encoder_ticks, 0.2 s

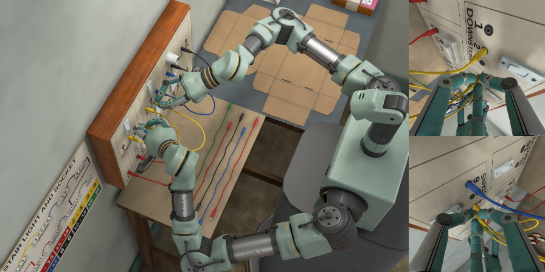R joints 92 24 -74 106 71 -74 -50, 617 51 370, 70 53 -48, -71 52 -47, 8, tips 0 -13 147, 11 4 144, -10 3 143. L joints 64 32 -27 112 89 -104 -77, 618 142 366, 71 -48 -51, 70 50 51, 8, tips 0 13 147, 11 -4 144, -10 -4 144. Torso joints 365. Base. Camera 155 766 1660, 20 -45 -87, -91 -41 0
3092,2317,1203,3256,2852,1206,1480,8,0,-13,147,11,4,144,-10,3,143,2774,2412,1742,3319,3066,868,1176,8,0,13,147,11,-4,144,-10,-4,144,365,0,0,2048

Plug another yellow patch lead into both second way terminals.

3076,2325,1201,3265,2836,1214,1478,0,0,-13,147,2,4,140,-2,3,140,2762,2417,1746,3314,3071,877,1161,0,0,14,147,2,-3,140,-2,-3,140,365,0,0,2048
